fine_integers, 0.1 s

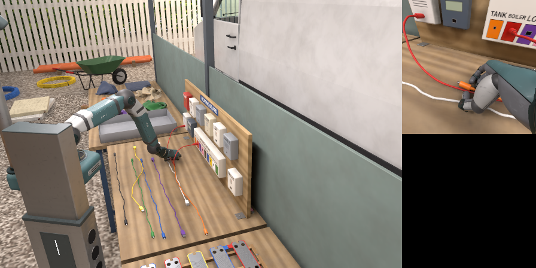R 648 -270 -1, 50 24 -83, 43 -90 0, 14, tips 17 26 107, 17 68 108, 6 43 74. Base. Camera -1081 -852 964, 89 20 -40, 20 -98 -4
64819,-26998,-82,-28134,-6374,-8617,1438,1715,2625,10656,1708,6803,10778,647,4324,7379,0,0,0

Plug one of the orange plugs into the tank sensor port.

64823,-27022,-90,-28151,-6364,-8617,1435,1714,2631,10650,1720,6853,10830,647,4347,7310,-3,0,-4
